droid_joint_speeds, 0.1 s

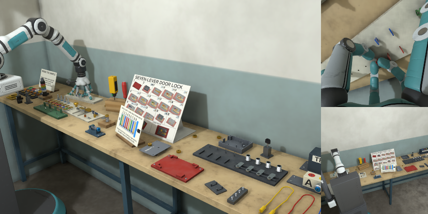R joints 1 61 78 0 41 2, 685 -14 19, 0 0 -100, 100 -6 0, 12, tips 0 -14 132, 110 -36 132, 8 12 132, -8 11 133, -110 -35 132. Torso joints 748. Base. Camera -876 -1740 750, 77 53 -35, 55 -83 -5

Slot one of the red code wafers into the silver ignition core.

[0.02, -0.16, 0.12, 0.00, 0.04, -0.02, 0.94, 0.000, 0.000, 0.000, -0.012, 0.010, 0.015, 0.000, 0.000, 0.000, 0.000, 0.000, 0.000, 0.014, -0.002, 0.014, 0.001, 0.000, 0.000, 0.00]
